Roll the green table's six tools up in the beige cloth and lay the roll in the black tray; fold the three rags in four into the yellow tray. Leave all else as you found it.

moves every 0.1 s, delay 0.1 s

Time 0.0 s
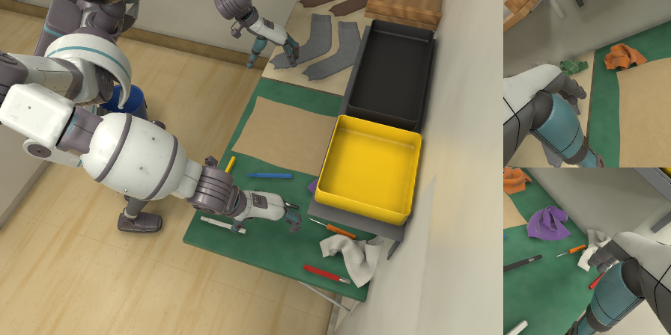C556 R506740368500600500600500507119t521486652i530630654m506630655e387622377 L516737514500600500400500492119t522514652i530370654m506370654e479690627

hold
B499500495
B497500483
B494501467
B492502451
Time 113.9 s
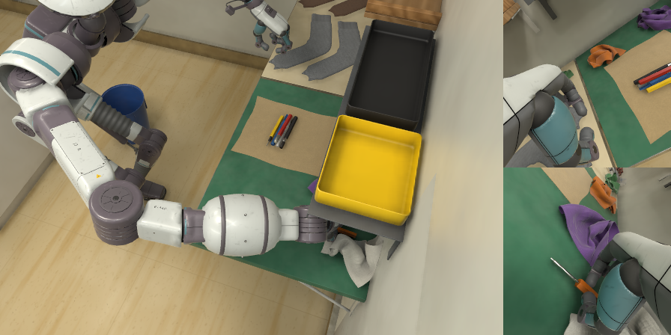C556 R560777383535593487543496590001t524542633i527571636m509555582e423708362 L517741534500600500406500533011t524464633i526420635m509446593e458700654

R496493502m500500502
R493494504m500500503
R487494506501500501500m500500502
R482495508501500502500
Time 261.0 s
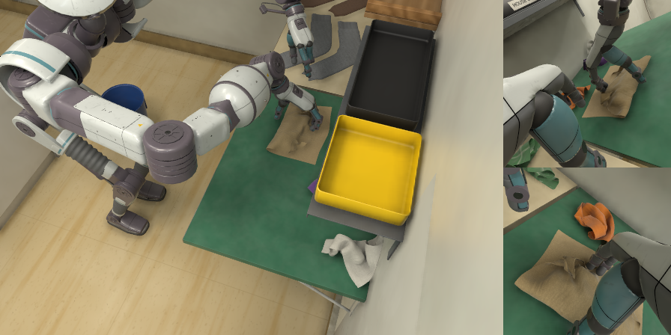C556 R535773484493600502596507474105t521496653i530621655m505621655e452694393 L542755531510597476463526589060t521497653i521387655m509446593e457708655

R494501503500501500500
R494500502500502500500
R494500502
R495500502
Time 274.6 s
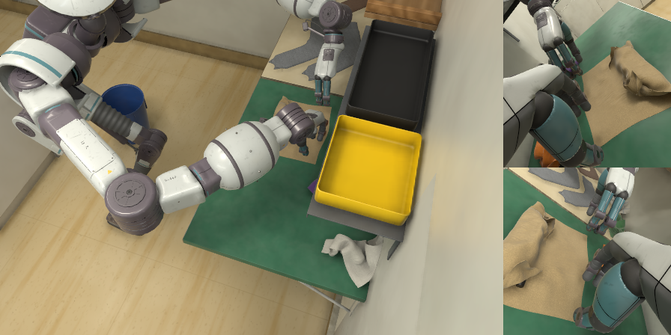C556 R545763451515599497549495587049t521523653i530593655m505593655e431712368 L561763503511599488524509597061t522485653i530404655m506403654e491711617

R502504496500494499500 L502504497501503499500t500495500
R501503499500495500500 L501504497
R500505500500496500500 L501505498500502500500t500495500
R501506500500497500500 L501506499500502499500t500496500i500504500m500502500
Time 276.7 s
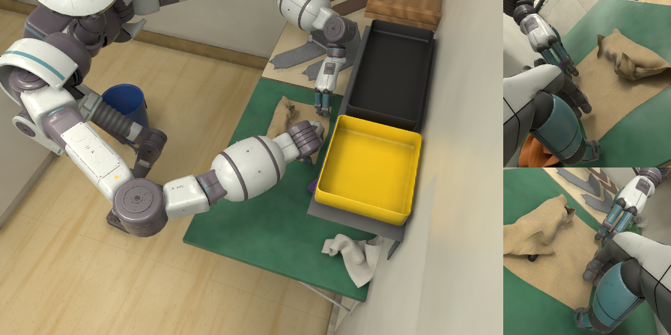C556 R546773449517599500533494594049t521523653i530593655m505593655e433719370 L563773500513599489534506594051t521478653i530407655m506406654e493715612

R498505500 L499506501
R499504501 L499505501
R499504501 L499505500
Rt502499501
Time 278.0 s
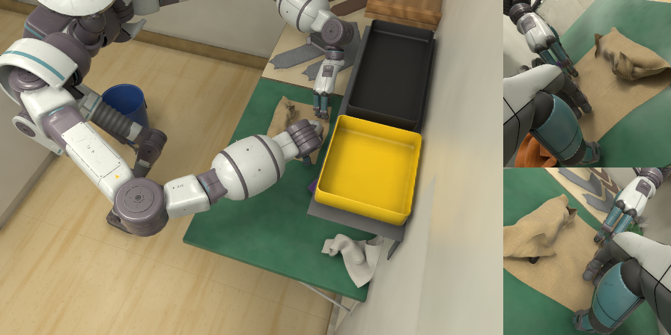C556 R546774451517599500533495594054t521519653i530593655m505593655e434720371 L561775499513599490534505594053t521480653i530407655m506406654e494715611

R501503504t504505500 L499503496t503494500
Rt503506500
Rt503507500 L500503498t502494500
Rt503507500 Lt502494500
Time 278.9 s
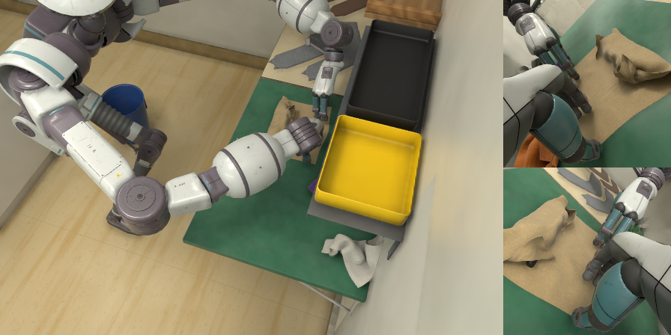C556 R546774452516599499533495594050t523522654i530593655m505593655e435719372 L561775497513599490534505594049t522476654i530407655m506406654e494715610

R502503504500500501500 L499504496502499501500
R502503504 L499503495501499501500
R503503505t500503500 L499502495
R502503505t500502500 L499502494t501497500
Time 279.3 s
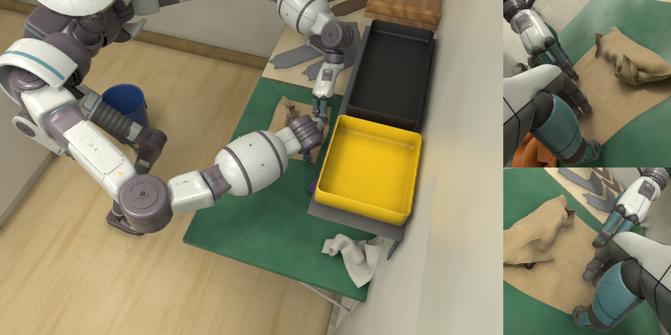C556 R546774454515599498533497594047t523526653i530593655m505593655e436719374 L560775496512599494533501594049t522476653i530407655m506406654e495714608

R502503504t499501500 L499502496
L499502497t500498500
Lt500498500
Rt499502499
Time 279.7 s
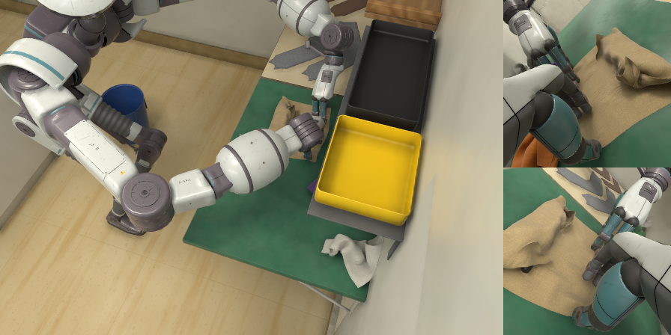C556 R547774455515599498533497594049t522524653i530593655m505593655e437719374 L560775495512599494533501594050t522477653i530407655m506406654e495714608

R501503500
Rt499503500i500499500m500498500 Lt500497500i500501500m500501500
Rt499505500i500495500m500495500 Lt500494500i500505500m500505500
Rt499504500m500494500 Lt500495500
R501503500t500505500i500495500m500495500 Lt500495500i500505500m500505500
Ri500495500m500494500 Lt500494500i500505500m500505500
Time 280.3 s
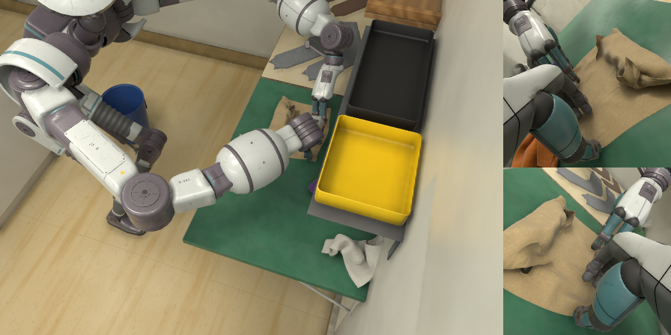C556 R547774455515599499533496594043t521525653i530589655m506588655e437719374 L560775495512599494533501594044t521476654i530411655m506411654e495714608

Rt500505500i500495500m500494500 Li500505500m500505500
Rt500505500i500495500m500494500 Lt500494500i500505500m500505500
Rt500506500i500495500m500494500 Lt500493499i500505500m500505500
Rt500507500i500495500m500494500 Lt500492499i500505500m500505500
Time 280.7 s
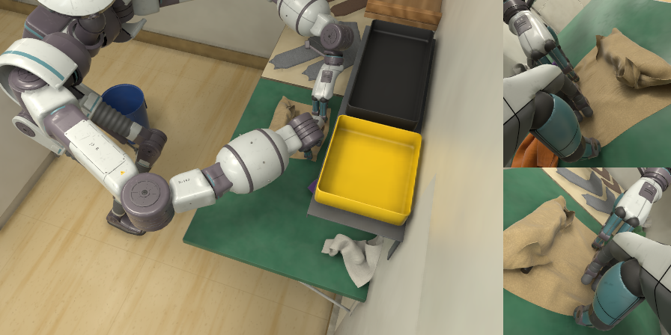C556 R547774455515599498533496594035t521526654i530583655m506581655e437719374 L560775495512599494533501594037t521474654i530417655m506417654e495714608

Rt500507500i500495500m500494500 Li500505500m500505500
Rt500508499i500495500m500494499 L501502499t501494500i500505500m500505500
Rt500509499i500495500m500494500 Lt501495500i500505500m500505500
Ri500495500m500495500 Lt500496500i500506500m500505500
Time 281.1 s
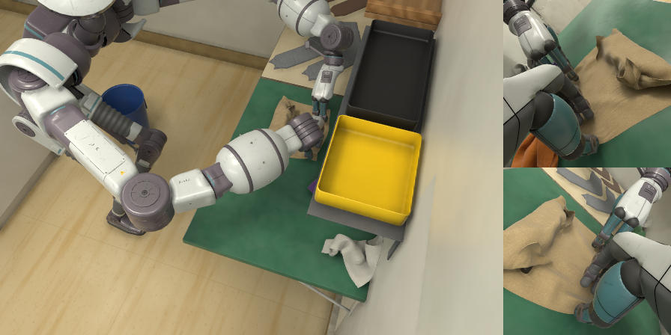C556 R547774455515599498533496594024t521531654i530577655m506574654e437719374 L559775494512599494534502594024t521467653i530422655m506423654e495715607

Rt501507500i500495500m500495500 L501503501t500495500i500507500m500505500
Rt501506500i500495500m500494500 Lt500495500i500508499m500505500
Rt501507500i500495500m500495500 Lt500495500i500509499m500505500
Rt501508499i500495500m500495500 L502503501t500495500i500509499m500505500
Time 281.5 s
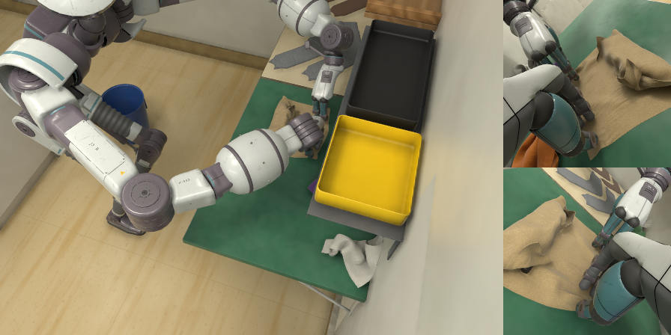C556 R547774455515599499533496594013t521536654i530571655m506567655e437719374 L559775494512599493533503594014t521461653i529426656m506429655e495715608

Rt501509499i500494500m500494500 Lt500495500i500508499m500505500
Rt501508499i500494500 Lt500495500i500509499m500505500
Rt501507500i500494500 Lt500495500i500509499m500505500
Rt500506500i500495499 Lt500495500i500508498m500505500
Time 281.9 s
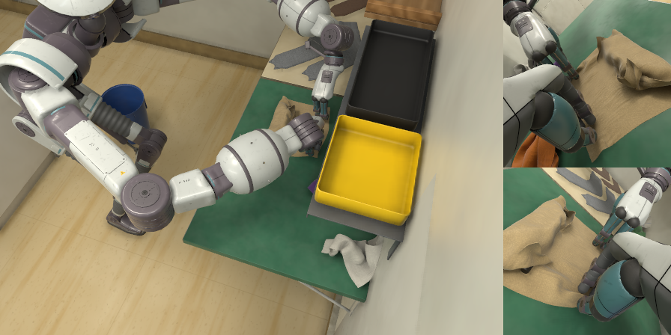C556 R547774455515599499533496594000t521544653i530565655m505561655e437720374 L560775494512599493533503594002t521456653i530432656m506435655e495715607

R501503500500500501500t500506500i500496499 Lt500495500m500504500
Lt500495500i500501500m500499500
R501504499t501511496i499492497m501497498 Lt501495498i500500499m500499499
Rt502520493i499486495m501494497 Lt501495498i500499499
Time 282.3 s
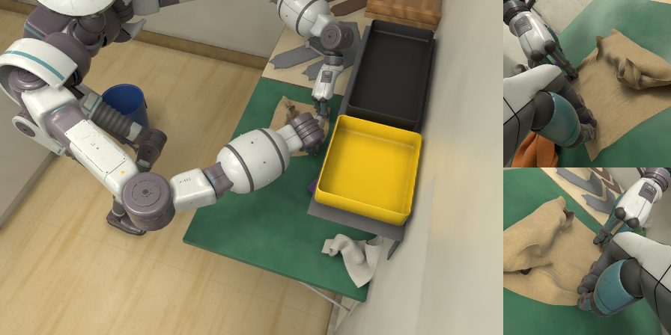C556 R547774456514599499533497594000t521545655i530563655m505561655e437719375 L560775495512599493533502594000t521453654i530438655m506438655e495715608

Rt503528489i499481492m501492495 L501502500t501494498i500501499
R501503500 Lt502479492i499510494m500505497
Rt503527490 Lt503477491i499511494
Ri496484493 Lt503481493i500510495m500504498
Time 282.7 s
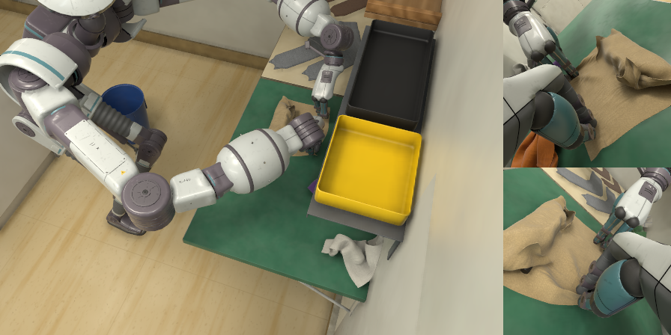C556 R547774455514599499533497594000t521547654i533561654m506560654e437719374 L559775495512599494533502594000t520450653i529438655m506439653e495715608

Lt502488496i501508497m500501500
Lt501496499i501503499m500499501
Lt500501500i500500499m500498501
R501503500 L500503500i500500499
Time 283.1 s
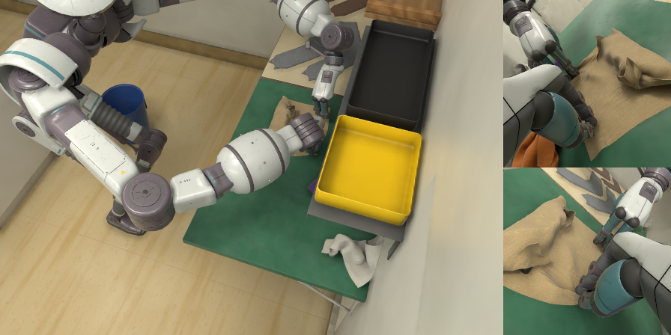C556 R547774455514599499533497594000t521547654i533561654m506560654e437719374 L560775495512599493533502594000t520450652i530436654m506438654e495715607

hold
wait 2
L500502500501500500500
R501504501 L500503499
R501503501 L500503498i500501500
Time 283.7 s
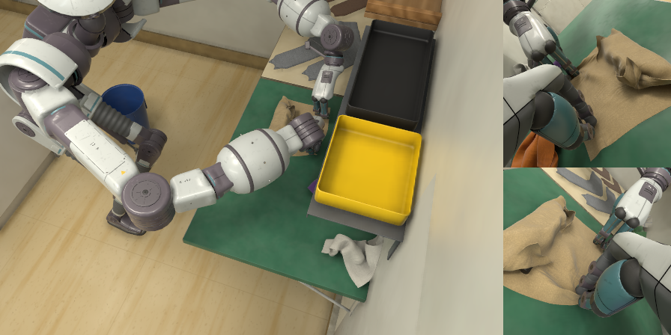C556 R547774455514599499533497594000t521547654i533561654m506560654e437719375 L560775495512599494533502594000t520450652i530436654m506437654e496715607

R502503502 L500503498501500499500
L499502498
R501503502 L499502498i500499501
R501503502 L500503497i500502501m500504500
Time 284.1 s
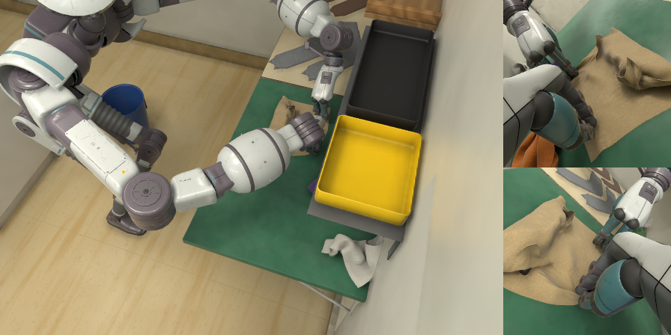C556 R547774456514599499533497594000t520547654i533561654m506560654e438720375 L559775494513599495533500594000t520451652i530437654m506437654e496714607

R501503503 L500503497t502491497i499508498m500506499
R502503503 L499503496t503481493i499512495m500508497
L499502496t504476491i499515493m501507496
R501503502
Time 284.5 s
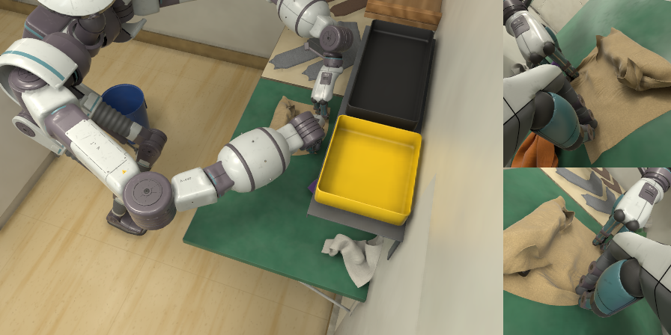C556 R548774457514599499533497594000t520547654i533561654m506560654e438720375 L559775493513599495533500594000t519453653i530442653m506442653e496714606

R501503503 L500502497t505475491
L500502497i496509496
L500501497t505484495i499502498m500500499
R501503502 Lt505485496i500501499m500499499
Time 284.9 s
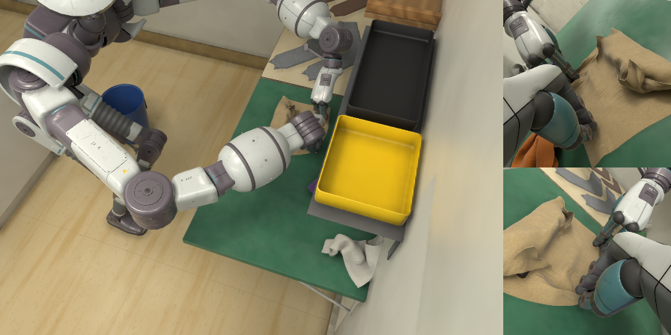C556 R548774457514599499533497594000t520547654i533561654m506560654e438720376 L559776492513599495533500594000t518451653i530444653m506441653e496715606

L500501498i499502498
Li500503498
Lt504492497i501499499m499500500
Lt503497499i501495501m499498501
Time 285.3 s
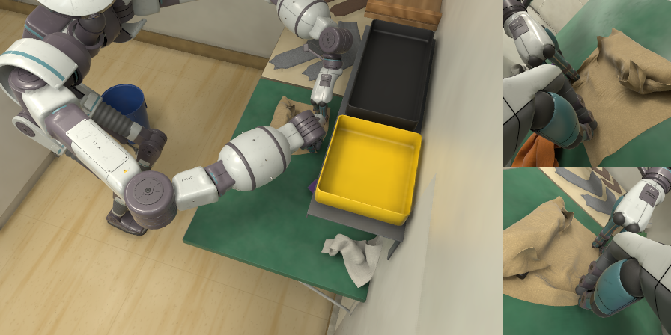C556 R548774458514599499533497594000t520547654i533561654m506560654e438720376 L559775492513599495533500594000t518451653i530442653m506438653e496715606

Lt503500499i501493501m499497501
Lt503496499i500501500m500503500
Lt504486495i500507497m501507498
Lt506477492i499512494m501510496
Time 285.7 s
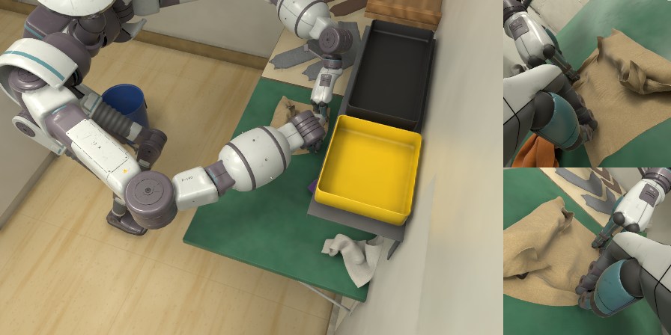C556 R548774458514599499533497594000t520547654i533561654m506560654e438720376 L559775491513599495533500594000t518451652i531441654m505439654e496715606

L500502500i499513494
hold
Lt505480492i496510495
Lt505481493i494507497
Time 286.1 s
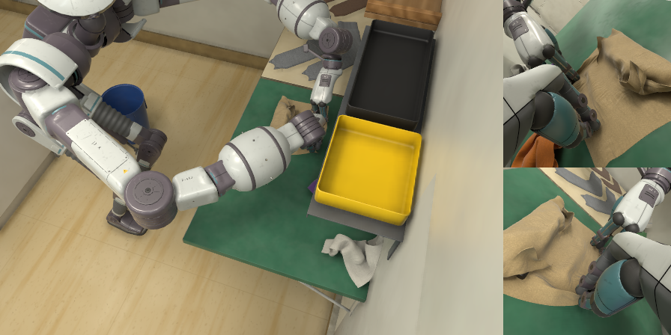C556 R548774458514599499533497594000t520547654i533561654m506560654e438720376 L558776491513599495533500594000t519447651i535446652m505439654e496715606

hold
L501501500i496510496
Li499513495
hold
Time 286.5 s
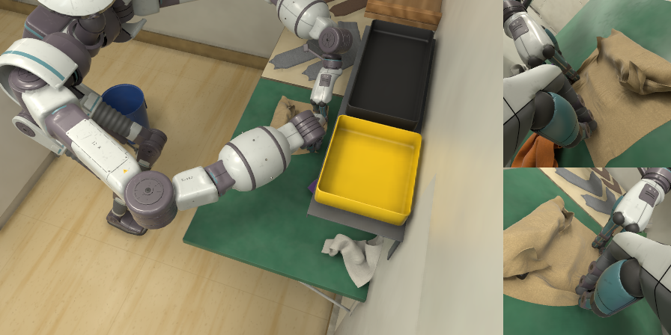C556 R548774458514599499533497594000t520547654i533561654m506560654e438720376 L558775492513599495533500594000t517447651i530443653m505438655e496715606

Lt505501500i500495501m501498499
Lt505488496i495504498m502507497
Lt505482492i495508496m502509495
Lt506482493i497512495
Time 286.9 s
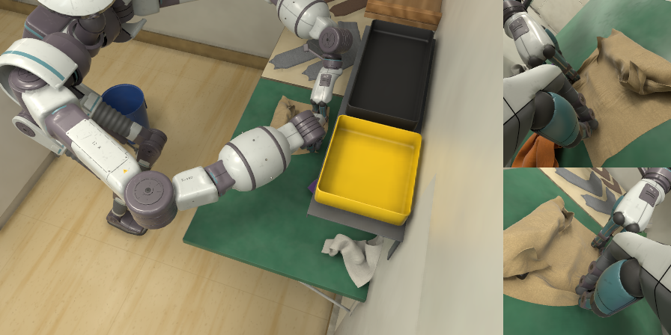C556 R548774458514599499533497594000t520547654i533561654m506560654e438720376 L558775492513599495533500594000t516446651i530443653m506436655e496715606

Li499512494m501511495
hold
hold
Li497510496
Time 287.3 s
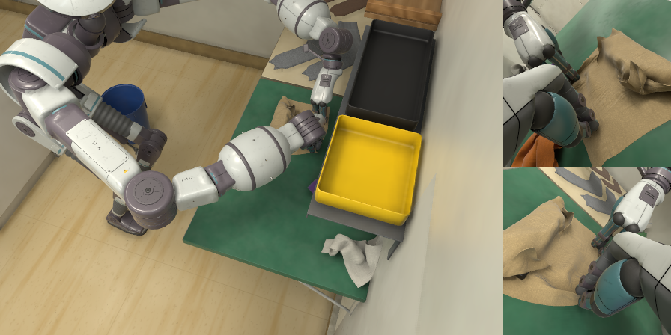C556 R548774458514599499533497594000t520547654i533561654m506560654e438720376 L559776491513599495533500594000t518445651i533445652m507437656e496715606

hold
hold
hold
hold
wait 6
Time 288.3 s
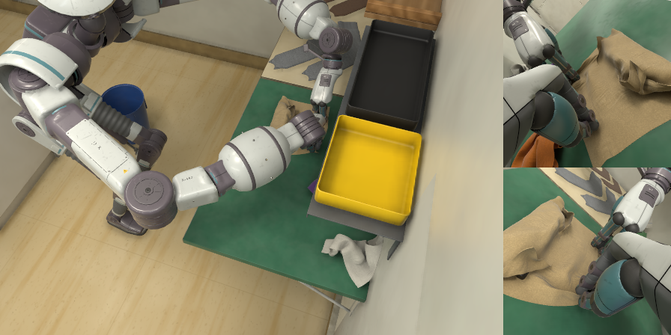C556 R548774458514599499533497594000t520547654i533561654m506560654e438720376 L559776492513599495533500594000t518445651i532445652m507436656e496715606

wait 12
R500502500500500499500 L501497501
R499500500500500498500 L501492501t506485494i497507496m500509495
R498496499499500496500 L500488502t505496499i497499500m500502497
R497493498498500495500 L499486503t504502501i498491502m499499498
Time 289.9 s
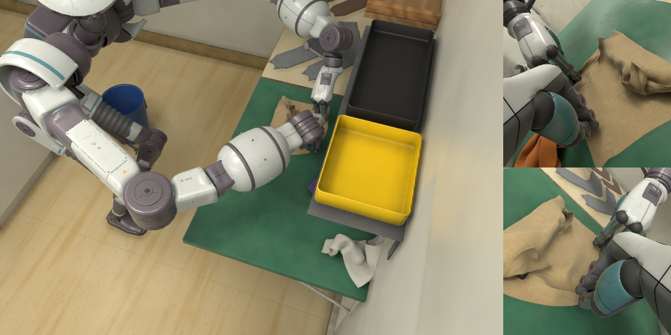C556 R548774458517599498533496594000t520547654i533561654m506560654e437719375 L559773492513599495533500594000t517445651i531443653m506436655e496714606

R496490497498500494500t503523492i496486494m501494497 L500488504500499501500t504508502i500488502m500494499
R495491497499500494500t502516495i496491496m500496498 L500490504499497501500t504506502i501492502m500498500
R495492497499500495500t502513496i497492497m500497499 L500493505499494501500t504510502i501490502m500496500
R495493497499500495500 L500492506499492501500t501505500i500496500m500498500
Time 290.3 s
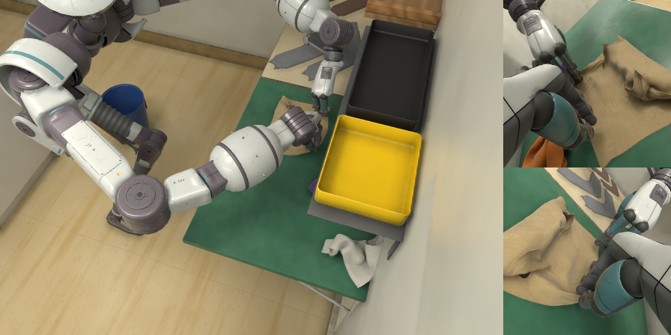C556 R546770456525597496532496595000t520547653i531563655m505560654e434718371 L559768494512599495529502596000t520451653i531432655m506431655e495712609

R494492497499500494500 L499493507499490502500t500506500i499494500m500495500
R493492498500499493500 L499493506499488502500t500502500i499498500m500499500e494492513
R492492497500499493500 L499494506499487502500t501503501i499496500m500497500e493491514
R491492497500500492500 L499495505499486501500i500499500
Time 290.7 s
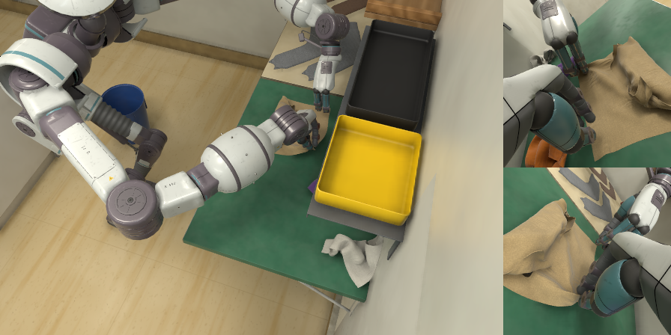C556 R544767455534594495531494595000t520547654i531562655m505560654e429717367 L558765496511599495513503599008t520456653i530428655m506428655e493709614

R491492497500500492500 L500497504499486501500t501505501i500495500m500495500
R490493497500500492500e484496487 L500498504499487502500t501501500i500499500m500499500
R491493497500500493500 L500499502499487503500t500504500i500496500m500496500
R490492498500499493500 L501500501500487502500t500500499i500500499m500499500
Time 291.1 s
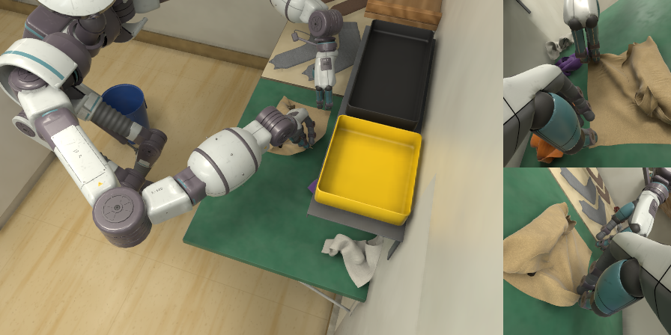C556 R540763454544589494531491595000t520547654i531562655m505560654e423716361 L558764498509600496493504600014t521459653i530425655m506425655e490708618

R491493498500499493500 L501500500501486502500t500504500i500496500m500496500
R491494497500500493500 L502500500502484503500t500501500i500499500m500499500e500489500
R492494497500500494500 L502500499502483504500t500504500i500496500m500496500
R492495498500499494500 L502500499502483504500t500501500i500499500m500499500
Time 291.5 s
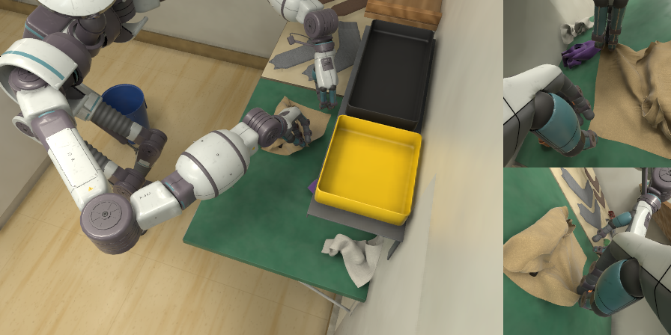C556 R537760453553585495529488595000t520547654i531562655m505560654e417716358 L559765498505600500471501596020t521462653i530422655m506422655e490704618

R494496499500499495500 L502500500502483503500t500505500i500496500m500496500
R495497499500500496500 L502500500502484503500t500501500i500499500m500499500
R496498500 L502500499502485503500t500505500i500496500m500496500e502491496
R498499499500500499500 L502500499502486504500t500501500i500499500m500499500
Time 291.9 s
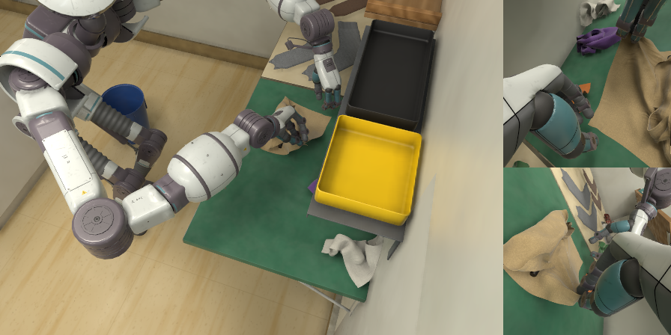C556 R535758453558581495528486595000t520547654i531562655m505560654e414717356 L559765498499600503450497586026t521465653i530419655m506419655e491701617

R499500499500500499500 L501500499502487503500t500504500i500496500m500496500
L501500500502489502500t501501500i500499500m500499500
L501500500502493501500t501504500i500495500m500496500
L501500500501496501500t500507500i500493500m500493500
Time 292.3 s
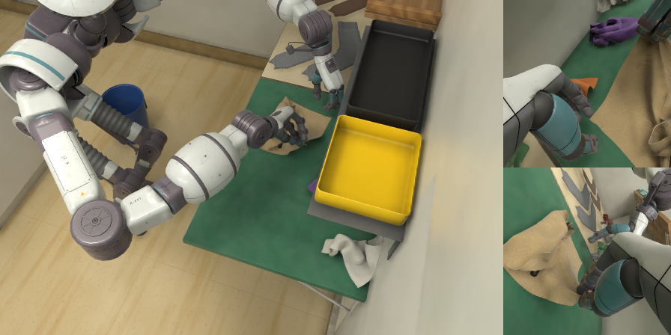C556 R535758453559581495528486595000t520547654i531562655m505560654e413717355 L560765498495600506437493577032t521468653i530416655m506416655e491699615

Lt500510500i500490500m500490500
L500500500500499500500t500511500i500489500m500489500
Lt500509500m500492500
hold
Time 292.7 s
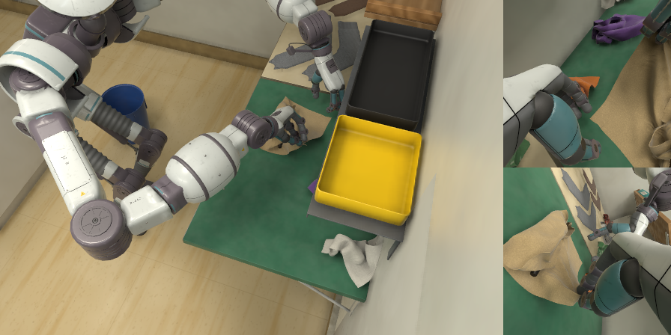C556 R535758453559581495528486595000t520547654i531562655m505560654e413717355 L560765498495600506435492576057t521481653i530403655m506403655e492699615

hold
L500501496t501500500m500501500
L500501492501499501500t500498500i500501500
L500501486501498501500e507496486
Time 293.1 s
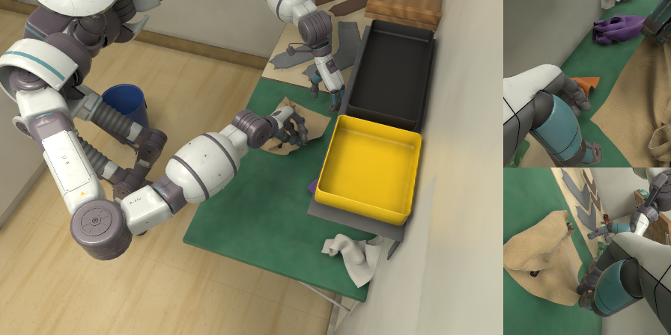C556 R535758453559581495528486595000t520547654i531562655m505560654e413717355 L560765496494600506435491575058t521482653i530403655m506403655e492699614

L500502480502497501500t500498500i500502500m500502500e509494481
L499503475502496502500t500497500e511495476
L499504473502496502500t500493499i500504499m500503499e512497473
L499503472502496502500t500499500i500501500m500501500e511497473
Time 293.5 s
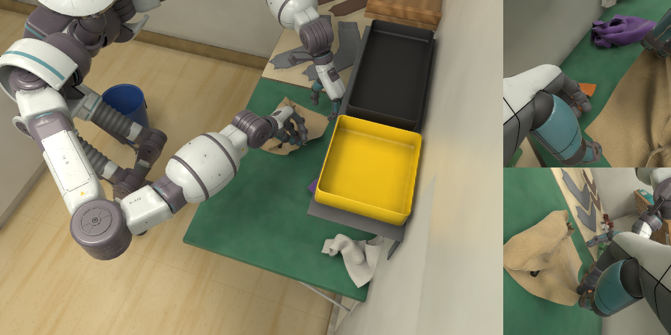C556 R535758452559581495528486595000t520547654i531562655m505560654e413717355 L559766487491599508431488572053t521478653i530405654m506405655e497697604

L498504472502496502500t500496500i500504500m500502500e511496471
L496504474502497502500t500501500i500500501
L496505477502498502500t500498500i500501500
L494505480502499502500t500502500
